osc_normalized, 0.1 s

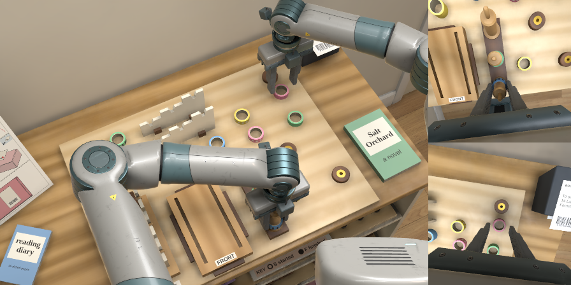R 724 -268 60, 0 0 -100, 0 -100 0, 54. L 398 -70 56, 1 0 -100, 0 -100 0, 39. Base. Camera -10 209 1279, 47 -17 -87, -42 -90 -5

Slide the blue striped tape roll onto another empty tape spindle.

[-0.002, 0.006, -0.046, 0.000, 0.000, 0.000, 0.15, 0.000, 0.000, 0.000, 0.000, 0.000, 0.000, 0.45, 0.000, 0.000, 0.000]
